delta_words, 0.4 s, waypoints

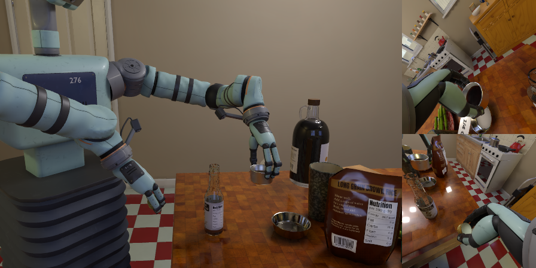R -102 301 594, 19 85 49, 65 27 -72, 21, tips 13 21 104, 18 55 105, 4 55 105. L 144 256 664, 0 100 0, -38 0 92, 49, tips 13 -8 105, 18 -69 105, 3 -70 105. Camera 429, 0 25 97, 100 0 0

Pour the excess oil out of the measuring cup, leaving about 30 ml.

R right 0 close 15t502521493i499487496m500492497 L right 20 down 24 away 4 ccw 17 close 15t501483498i499512499m500506499
